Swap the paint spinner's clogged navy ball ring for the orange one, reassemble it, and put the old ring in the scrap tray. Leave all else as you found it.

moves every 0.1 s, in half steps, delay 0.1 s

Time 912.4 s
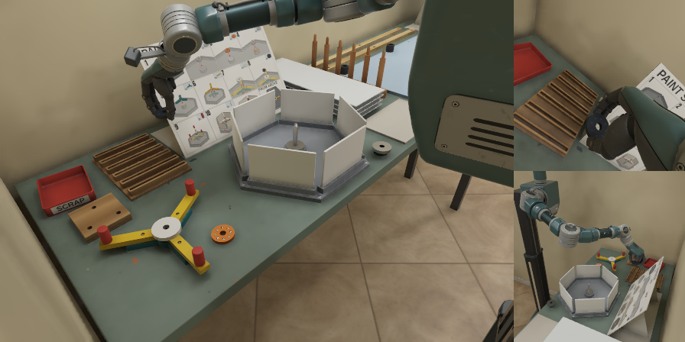C538 R440596437500600500426500568037t514519624i524570625m506573625r490543556l478542551e541537432

B501500501
B506498510
B515496526
B526494545
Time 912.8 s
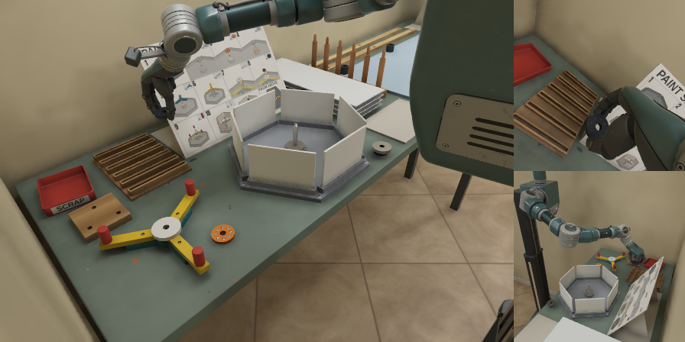C538 R440596436500600500426500567038t515518624i523570625m506573625r490543556l478542551e540537432

B535492559
B540491566
B540491567
B536492562
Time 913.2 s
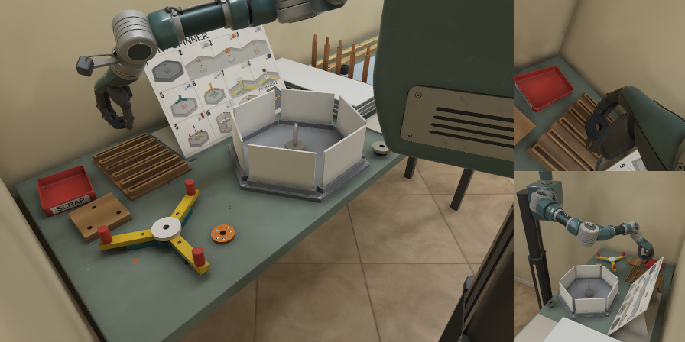C538 R413596425500600500416500555038t515518624i523570625m506573625r490543556l478542551e513537436

B529494551
B520496534
B509498515
hold
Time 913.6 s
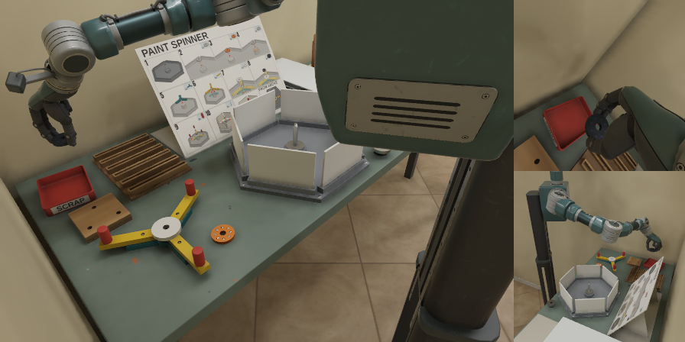C538 R389596410500600500409500542038t515518624i523570625m506573625r490543556l478542551e487537436

hold
hold
hold
hold
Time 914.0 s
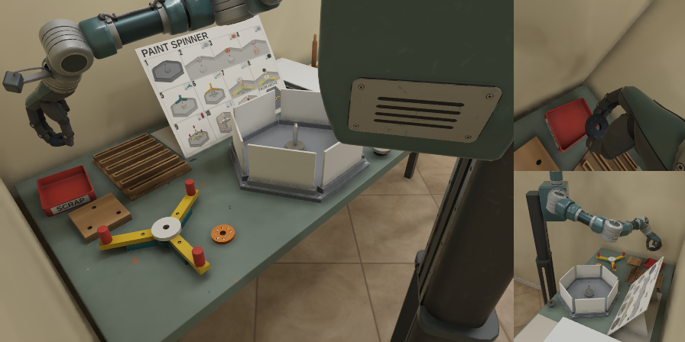C538 R390596410500600500409499541038t515518624i523570625m506573625r490543556l478542551e487537437

hold
hold
hold
R487500495500496500500
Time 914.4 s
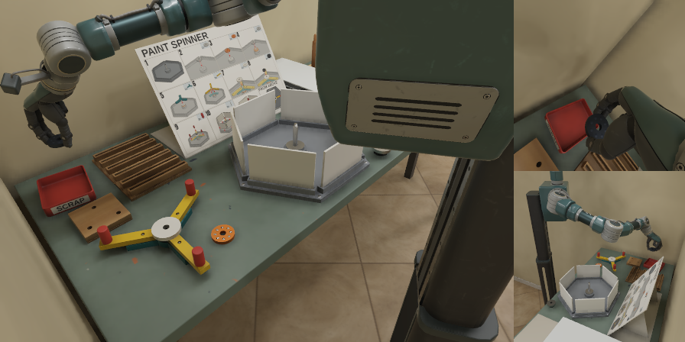C538 R389596410500600500409500541038t515518624i523570625m506573625r490543556l478542551e486537436

R472506494500492500500
R462526492500492500500
R466548493500492500500
R480564494t503528492i499488497m499486495
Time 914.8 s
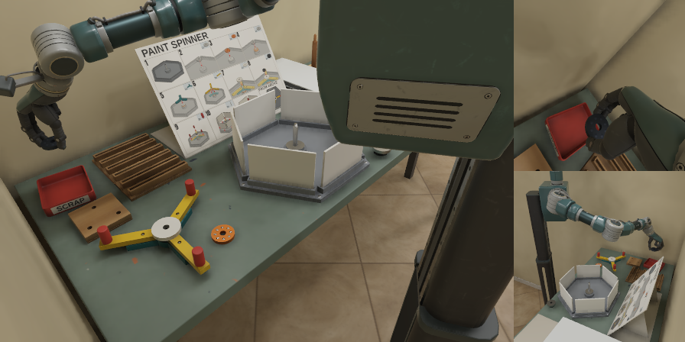C538 R384598409500600500407500538038t515518624i523570625m506573625r490543556l478542551e483538433

R494564497t504532490i499486496m499484494
R503554497t504535489i498484496m499482494
R504538499t503527493i498488497m500486495
R503520497t502525494i498489497m500486496
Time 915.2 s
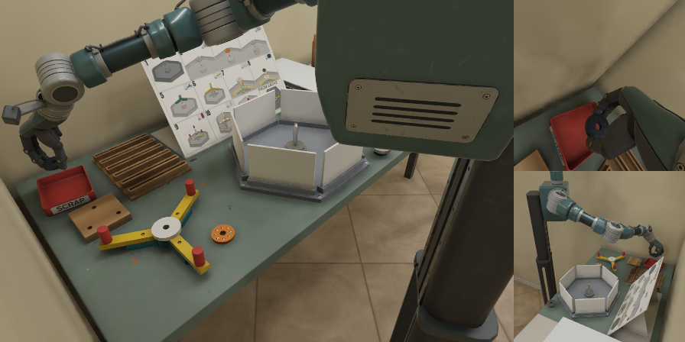C538 R381611409501600500406501535037t515519624i524570625m506572625r490543556l478542551e481544427

hold
hold
hold
hold
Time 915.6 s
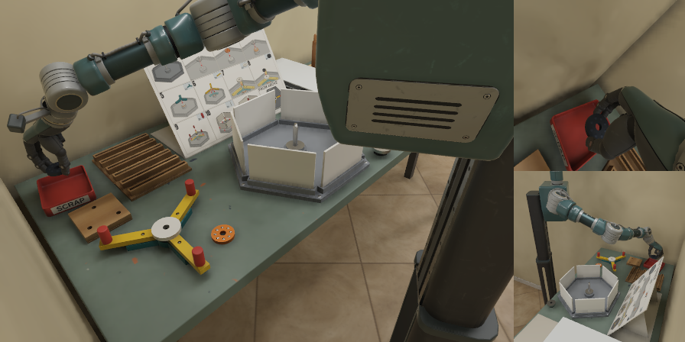C538 R381614409500600500406500535038t515518624i523570625m506572625r490543556l478542551e481545426

hold
hold
R503496497
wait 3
R493510504
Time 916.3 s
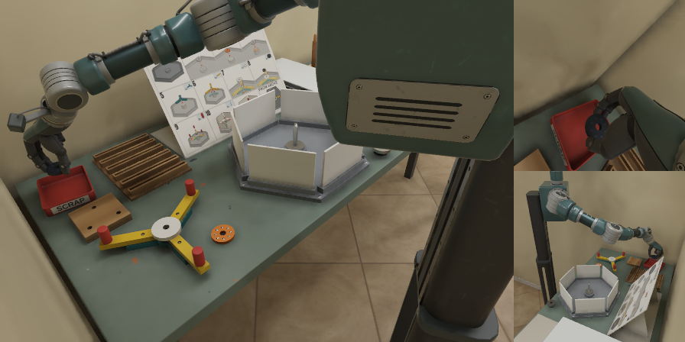C538 R381614409500600500407500536038t515518624i523570625m506572625r490543556l478542551e481545426

R484522512
R487538510e484510471
R496546501e491514473
R503552497501500501500e494522473
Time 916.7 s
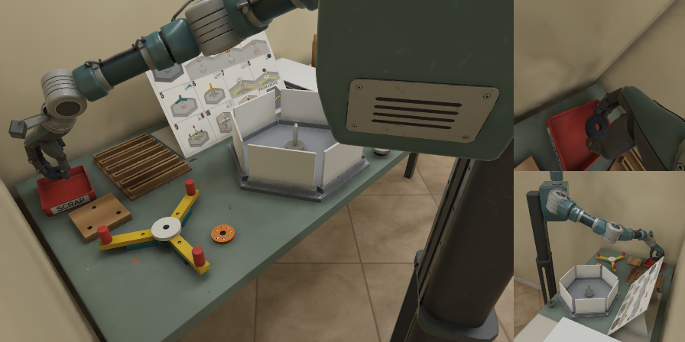C538 R379620411501600500406501535038t515518624i523570625m506572625r490543556l478542551e479546423

R504550496t501526493e494524470
R503542497
R503530497
R503514497
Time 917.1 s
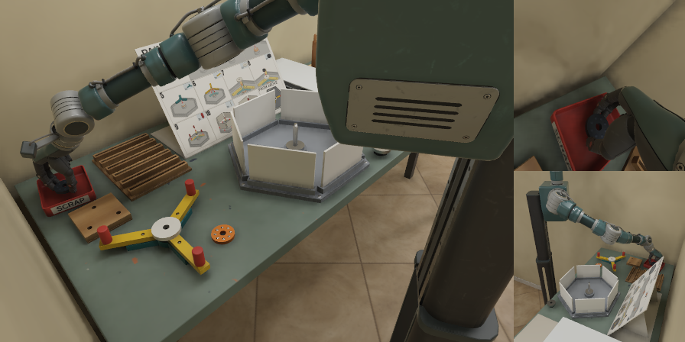C538 R379630411500600500406500535038t515519624i523570625m506573626r490543556l478542551e478550418

hold
hold
R503498497500498500500t501520496i499492498m500490497
R501498499500496500500t500507499i500497499m500496499
R501498499500496500500t500499500i500501500m500501500
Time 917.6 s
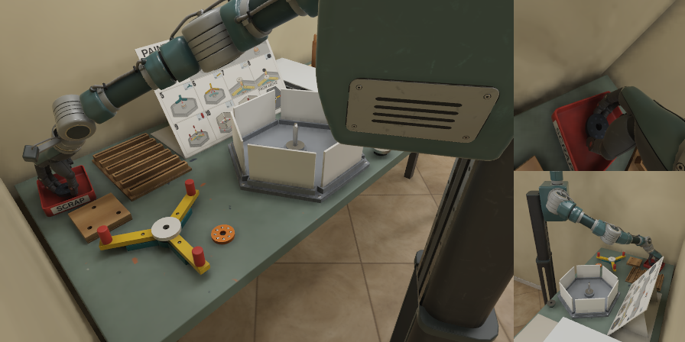C538 R379631411500600500406500535038t515518624i523570625m506573626r490543556l478542551e478551417

R503494497500496500500t500499500i500501500m500501500
R503474497t500499500i500502500m500502500
R503448497t500499500i500502500m500502500
R501416499t500495500i500506500m500505500r500499501l500499501
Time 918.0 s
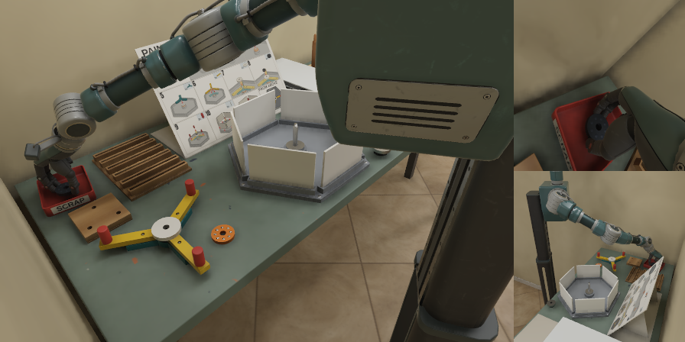C538 R379629411500600500405500533043t514516624i524572625m506575626r490543556l478542551e479551418

R501396499500498500500i500508501m500506500r500499502e504454543
R504386496500496500500t501497500r500498506l500499504e504446543
R512388489500496500500i500504500r500499504
R535408470500496500500l501499506
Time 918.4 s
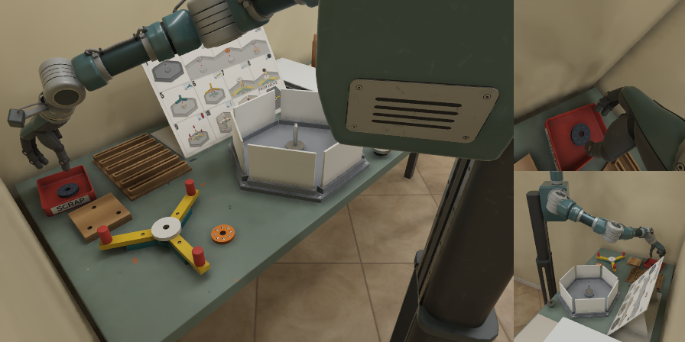C538 R379610411500600500405500531054t514512624i524580626m506581626r490541559l478541552e480542427

R562436449501494499500r500498503
R582468433501494499500t500501500m501500499r500498503l501499504
R590488426499494499500r500499503e532502531
R593500423499494499500e528506523
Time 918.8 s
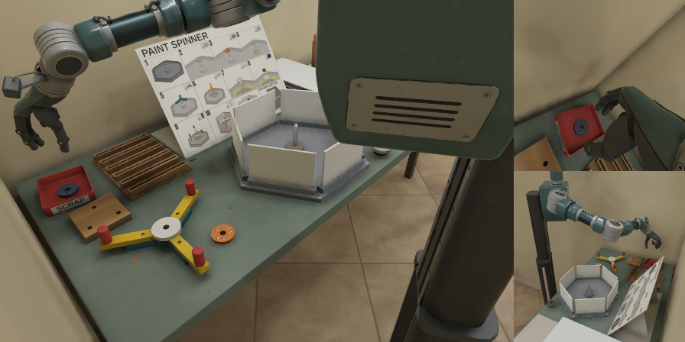C538 R390596402499600501404499528055t515512624i524581625m506581626r490539563l479539558e486537436

R591502425499494499500r500501501e525510518
R593502423500494497500r500501501e519512512
R593502423500494497500r500501501e514512506
R593500423501494499500e510514502
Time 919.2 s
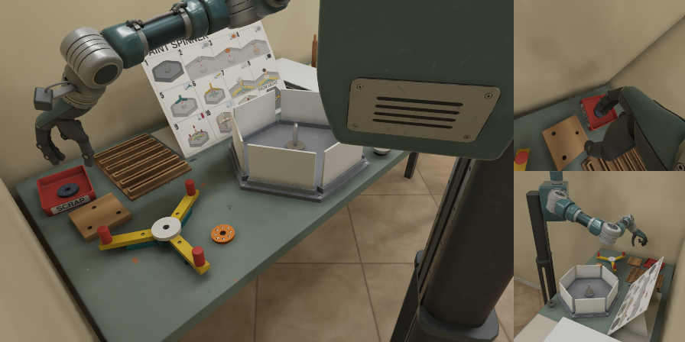C538 R408596387500600500403500524054t515512624i524581625m507581625r490540565l479539560e492539440

R591500425500494500500e507516499
R591500425499494499500
R587500429499494499500
R571500441
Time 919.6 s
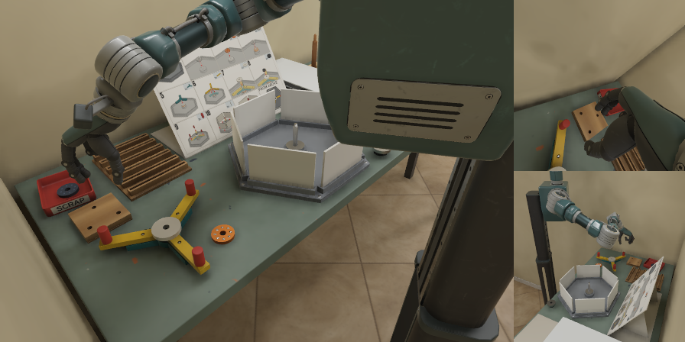C538 R427596372499600500402499520054t515512624i524581625m507581625r490540566l479539560e493542440

R551500458501496499500
R528500477
hold
hold
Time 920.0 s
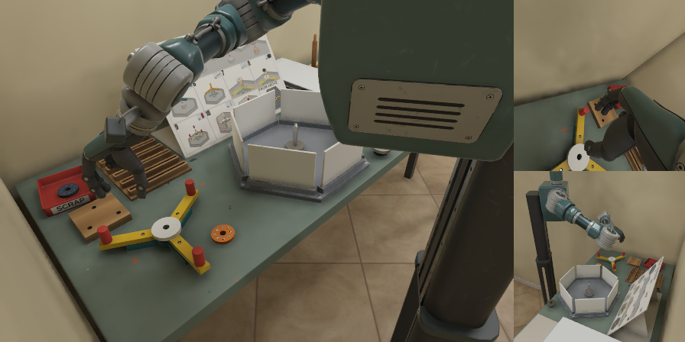C538 R438596364500600500402500518054t515512624i524581625m507581625r490540566l479539560e492546437

hold
R500500497
hold
R499502496
hold
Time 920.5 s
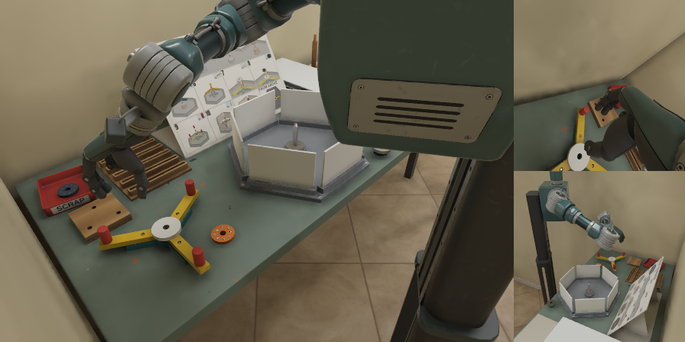C538 R438596364500600500402500518054t515512624i524581625m507581625r490540566l479539560e492546437

hold
hold
B497501496
B489502483
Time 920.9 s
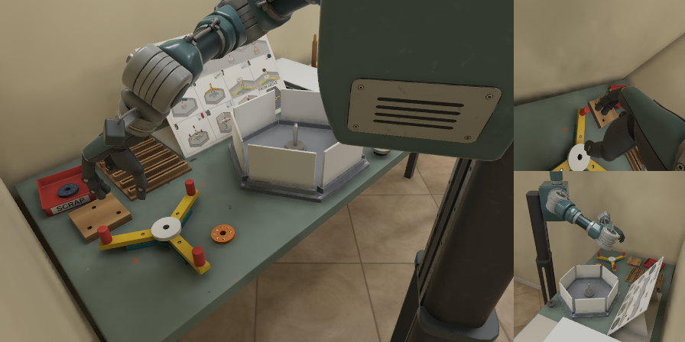C538 R438596364500600500402500518054t515512624i524581625m507581625r490540566l479539560e492546437

B477505465
B466508447
B458510437
B456511433
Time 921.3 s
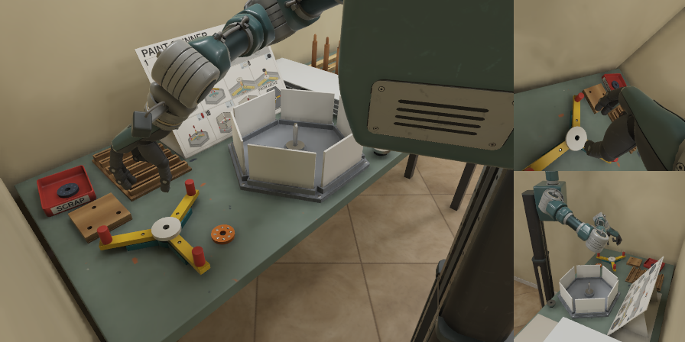C538 R450596370500600500404500528054t515512624i524581625m507581625r490540566l479539560e508546437

B458510436
B465509445
R493502498 B475506460
B488504479
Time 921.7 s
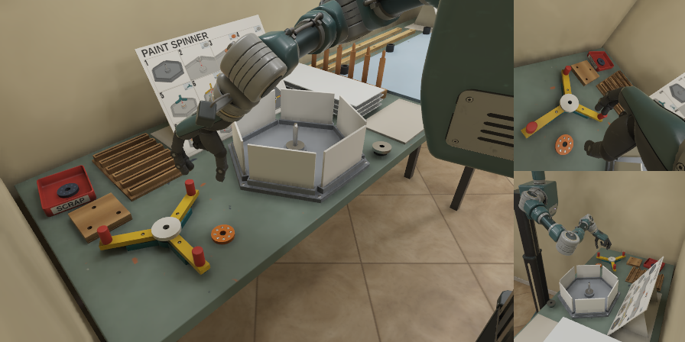C538 R473596377500600500410500544054t515512624i524581625m507581625r490540566l479539560e542546433

hold
hold
hold
hold
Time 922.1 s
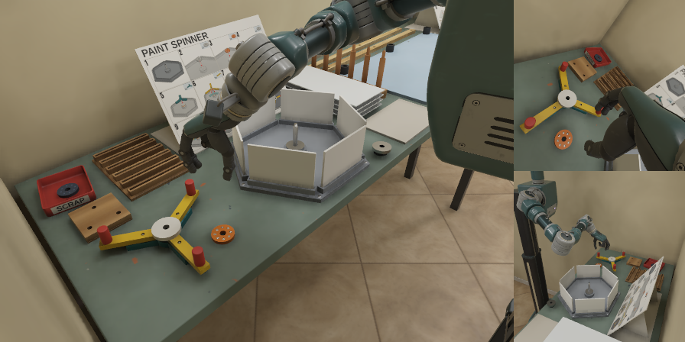C538 R474596378500600500411500546054t515512624i524581625m507581625r490540566l479539560e549546431

hold
hold
hold
hold
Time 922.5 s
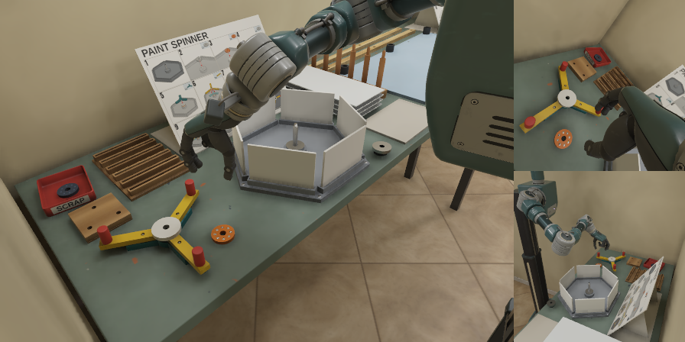C538 R475596378500600500411500546054t515512624i524581625m507581625r490540566l479539560e548546431

hold
hold
R505508482500496500500t500497500i500503500m500503500
R508522471500492500500t500496500i500504500m500504500
R508548471500490500500i500503500
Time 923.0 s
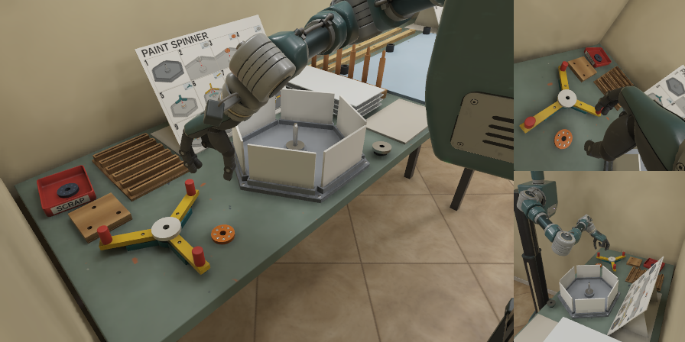C538 R475597377500600500411500546055t515512624i524582625m507582625r490540566l479539560e548547431

R505572482500488500500
R503584492500486500500e519526493
R503584497500488500500e517522495
R501582499500488500500e514524492
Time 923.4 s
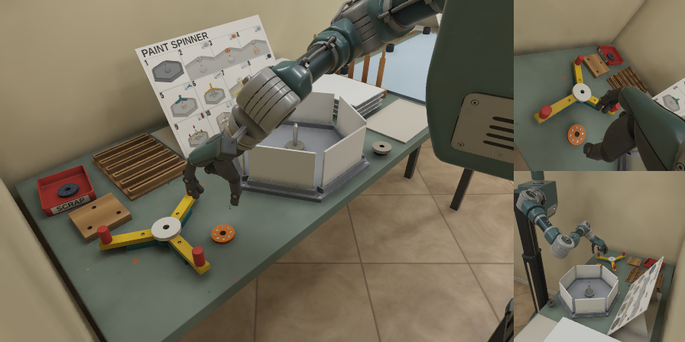C538 R476610373500600500407500538062t515509624i524585625m507585625r490540566l479539560e550552429

R500580497499488501500e514524489
R502564496500492503500e510520490
R500544497501496501500
R500524497
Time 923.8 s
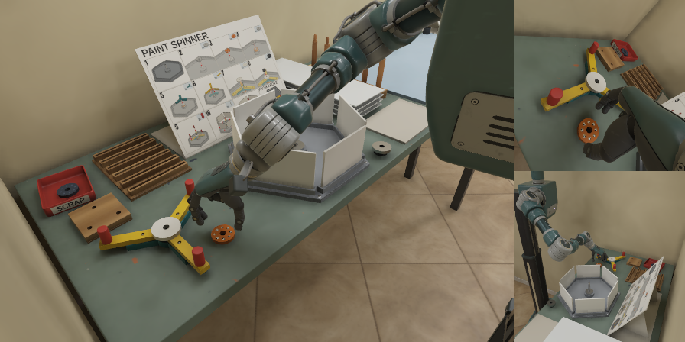C538 R476626373500600500405500530062t515509624i524585625m507585625r490540566l479539560e553557427

hold
hold
hold
hold
hold
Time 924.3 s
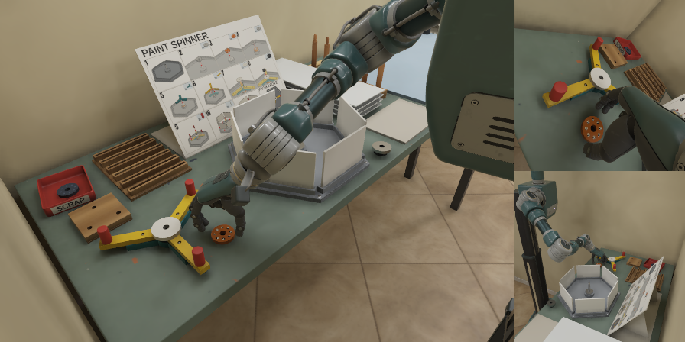C538 R476629373500600500405500530062t515509624i524585625m507585625r490540566l479539560e553558426

hold
R501498499
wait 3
R500502497
R500506497
R500510497
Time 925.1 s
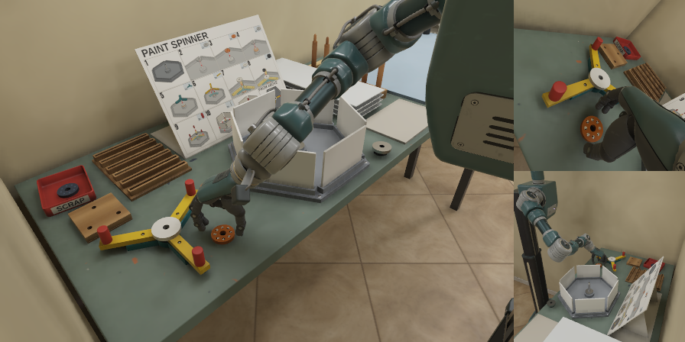C538 R476629373500600500405500530062t515509624i524585625m507585625r490540566l479539560e553558426

R500510497
R500510497
R500510497
R500508497
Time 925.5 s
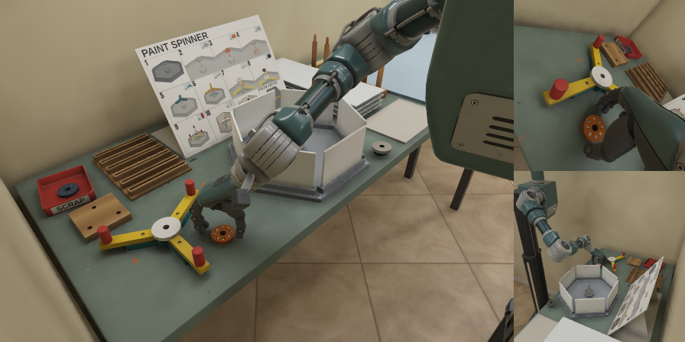C538 R476631373500600500405500530062t515509624i524585625m507585625r490540566l479539560e553559425

R500506497
R500504497
R500506497
hold
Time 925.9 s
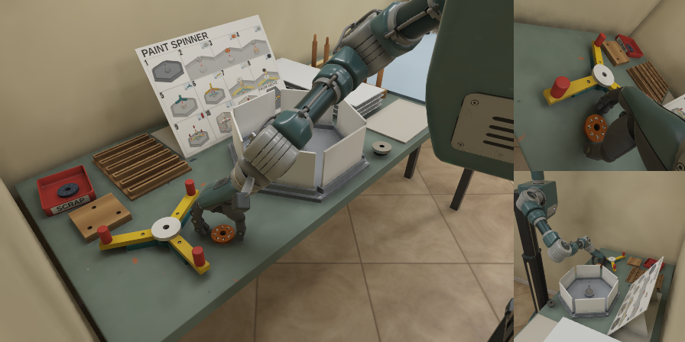C538 R476633373500600500405500530062t515509624i524585625m507585625r490540566l479539560e553560425

R500504497
R501504499
hold
R501500499m500500501
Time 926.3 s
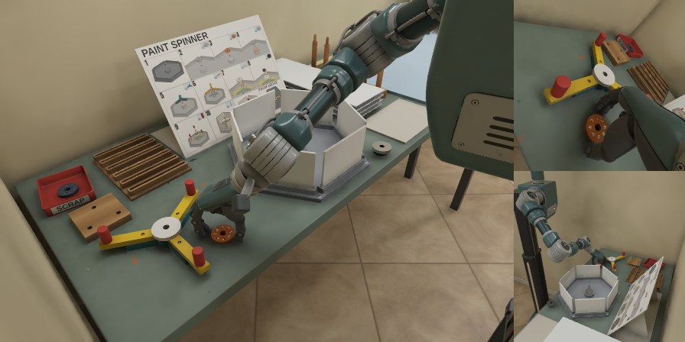C538 R476633373500600500405500530061t515509624i524585625m507585625r490540566l479539560e553560425

hold
Rm499500501
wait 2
Rm500501501
R501500499t500505500i500495500m500495500
hold
Rt500505500i500495500m500495500
Rt500504500i500495500m500495500
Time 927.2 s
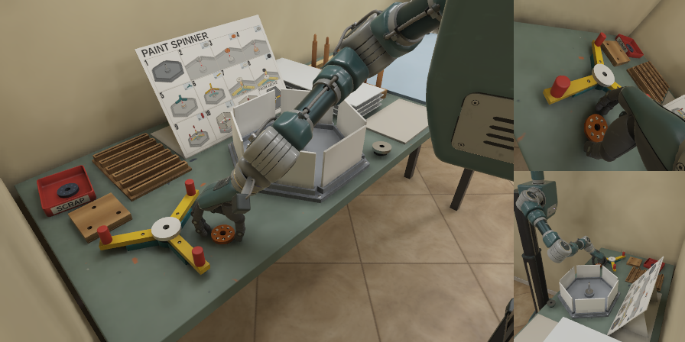C538 R476633373500600501405500530055t515512624i524581625m506582625r490540566l479539560e553560425

Rt500504500i500495500m500495500
Rt500504500i500495500m500495500
Rt500504500i500495500m500495500
Rt500504500i500495500m500495500
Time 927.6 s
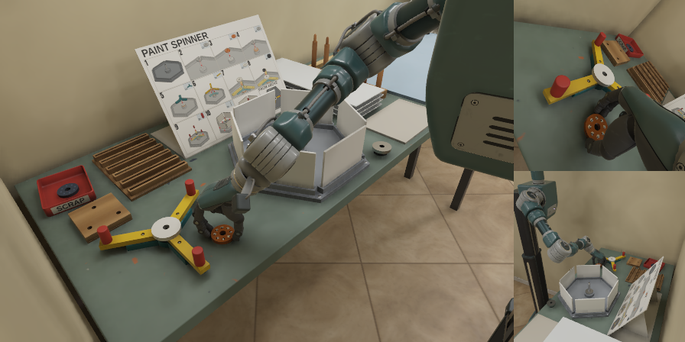C538 R476633373500600501405500530045t515516624i524575625m506576625r490540566l479539560e553560425

Rt499500500i500499500m500499500
Rt500509499i500497499m500497499r500500499l500500499
Rt501518497i499493499m500493498r500500497l500500497
Rt502524495i499490498m500489497
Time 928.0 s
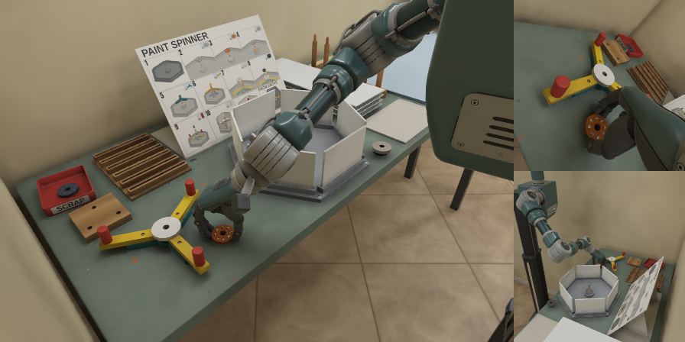C538 R476633373500600501405500530042t515517625i524573625m506575625r490540565l479539559e553560425

Rt502522495i499489498r500500497l501501497
Rt502523494i499487497m500487496r500500497
Rt501519496i499489498m500489497l501501498
Rt501516497i498491498m500490498r500500497l500500498
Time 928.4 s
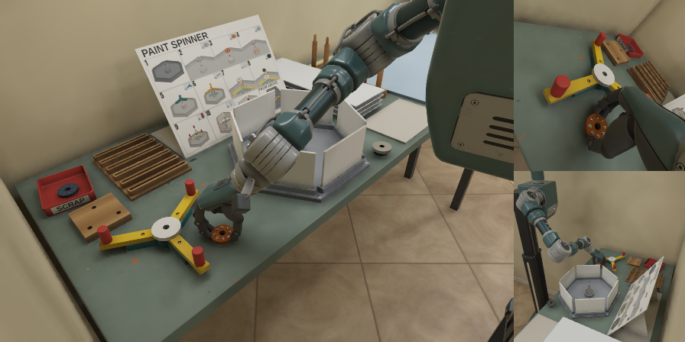C538 R476633373500600500405500530039t516520624i524573625m506574625r490540561l479540556e553560425

Rl500500498
Rr500501497l500500498
Rm500491498l500501498
hold
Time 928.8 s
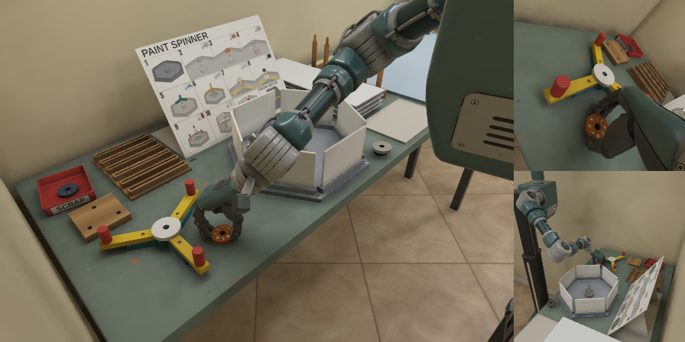C538 R476633373500600501405500530039t516519624i524572625m506574625r491541557l479540552e553560425

Rr499501499l500501499
R502502496
hold
Rt501518496i499490498r500501499
Rt501520495i499489498m500489497
Rt501522495i499488498r500501499
R502500496t501524494m499488496
R503484497i498488497
R501464499500502500500t501520496i498490498m500490497
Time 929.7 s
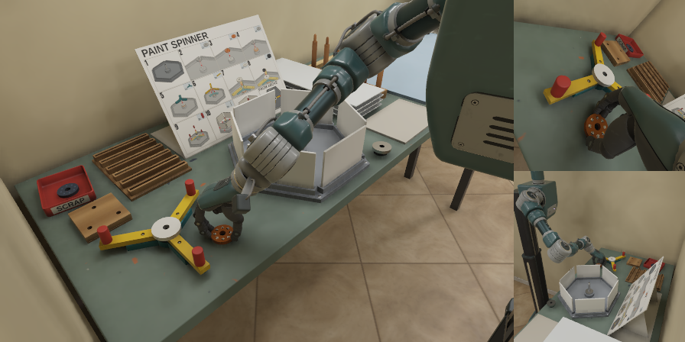C538 R476633373500600501405500530039t516519624i524572626m506574625r490543556l478541551e553560425

R499432499500508500500t501516497i499492498m501491498
R499408499500512500500e488468517
R500392497500512500500t501518496e482460519
R501388501500514500500t501520495i498490498m500490497e482458519
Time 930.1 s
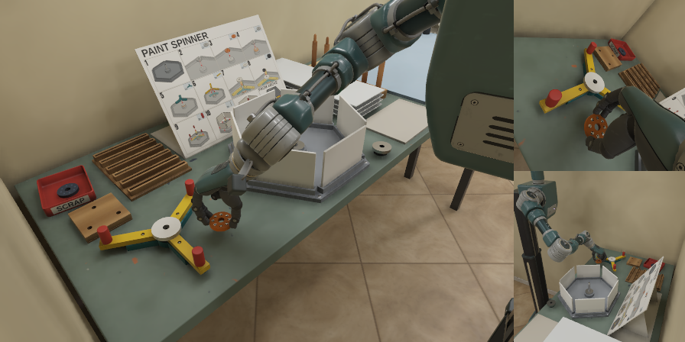C538 R476621373500600500406500534039t516519624i524572625m506574625r490543556l478541551e552557427

R512394516501516499500t501523495i498489498m500488497
R525406535501516499500t501523494m500488496
R541442561501516499500i498488497
R554476584500516500500e588464543
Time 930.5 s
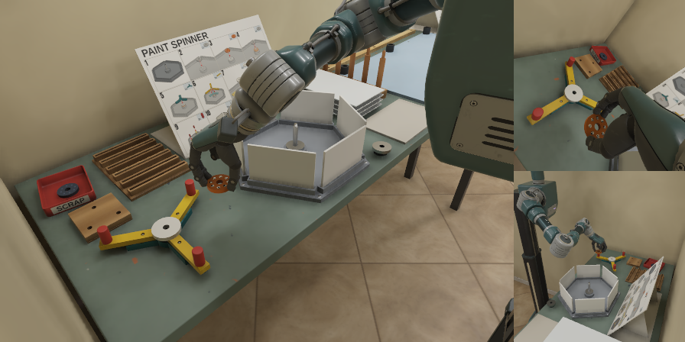C538 R478599377500600500410500544038t516519624i524572626m506574626r490543556l478541551e552549432

R561496596500516500500e605462541
R561500596500514500500e608460533
R560500592501514499500t500520496i498491498m500490497e605460524
R560500592501514499500t500517497i499492499m500492498e609460516
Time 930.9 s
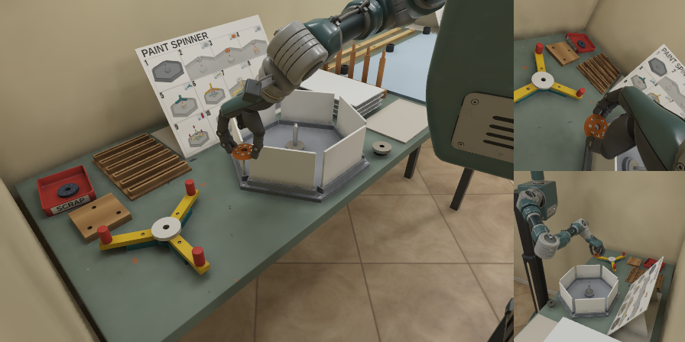C538 R490596396500600500416500554038t516519624i524571625m506573625r490543556l478541551e571541440

R560500592500514500500e607454509
R560500595500514500500
R561500596500514500500i498492498
R562500595500514500500
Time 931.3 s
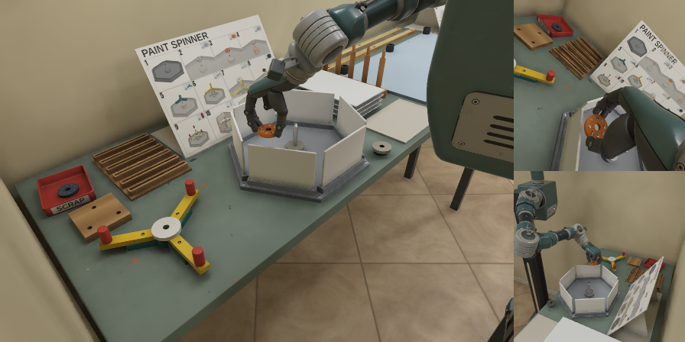C538 R503596416500600500422500562039t515519624i524571626m506573626r490543556l478541551e593532442

R561500594501514499500
R557504589501514499500
R543526569500512500500
R528548545500508500500
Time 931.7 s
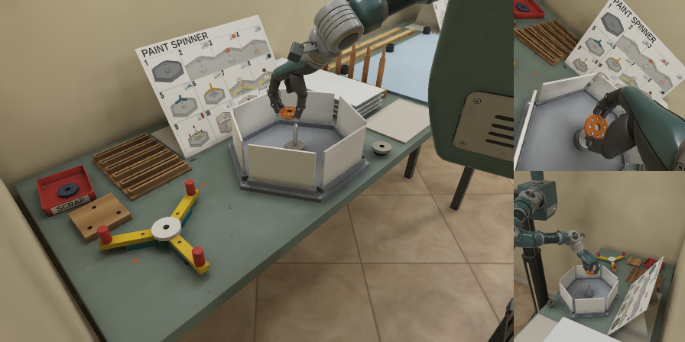C538 R515597436500600500428500570039t515519624i524572626m506573625r490543556l478541551e609524439

R512550519t501518496m500491497
R503536503t501517496
R502518496
Rt501517497m500492498
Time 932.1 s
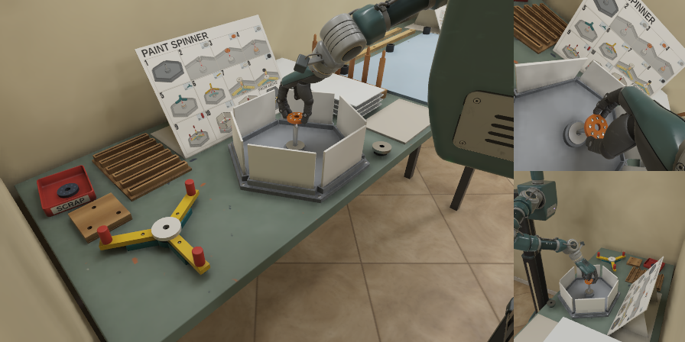C538 R519606442501600500431501572039t515519624i524572626m506573625r490543556l478541551e611525438

hold
hold
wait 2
R497496497
hold
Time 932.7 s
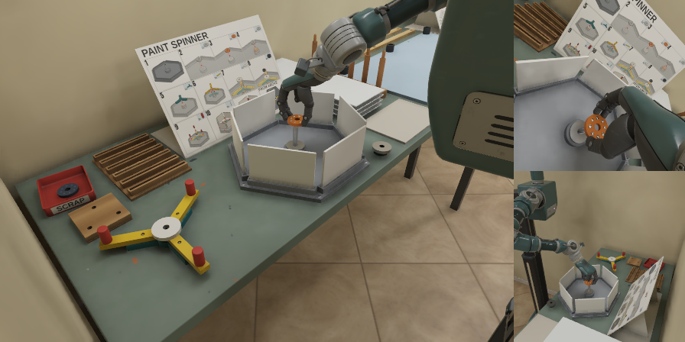C538 R519607442500600500431500572039t516519624i524571625m506573625r490543556l478541551e611525438

hold
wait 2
R499496496
R497496494
R497500494
